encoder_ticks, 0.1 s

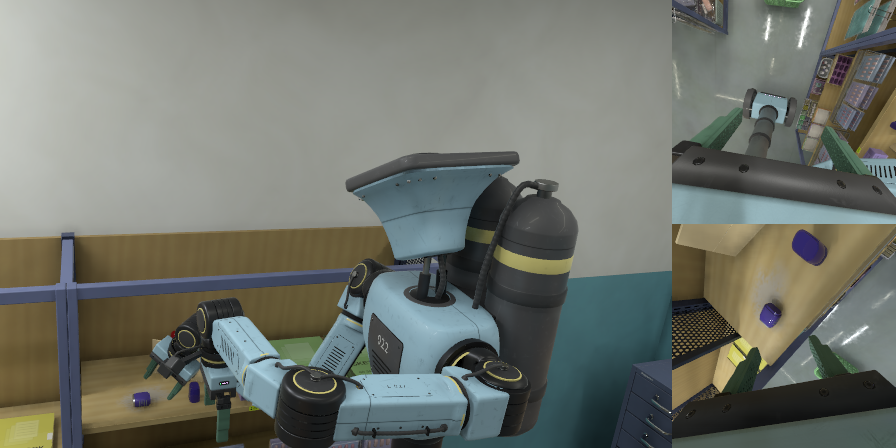R joints 28 -12 30 105 -34 -92 92, 476 -427 1143, 32 -40 -86, -66 56 -50, 67. L joints 94 3 -89 84 -86 92 -99, 417 -63 1285, 0 0 -100, 0 -100 0, 110. Torso joints 559. Camera 645 966 2014, -37 -88 -30, -93 36 9
2367,1916,2392,3238,1662,1005,3093,67,3120,2083,1038,3007,1070,3093,925,110,559

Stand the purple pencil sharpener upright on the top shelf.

2391,1947,2481,3175,1721,1003,3108,67,3120,2083,1038,3006,1070,3093,925,110,559
